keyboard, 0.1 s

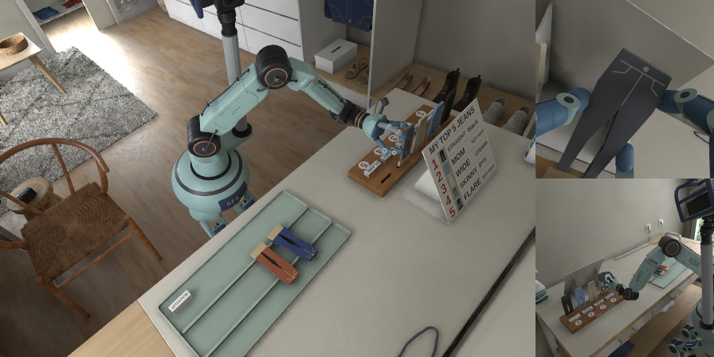R 323 852 873, 69 2 -72, -72 -1 -69, 61, tips 0 -41 147, 32 19 146, -31 18 146. Base. Camera 1001, -11 74 66, 99 15 0

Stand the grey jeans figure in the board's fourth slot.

> a1 f2 x15
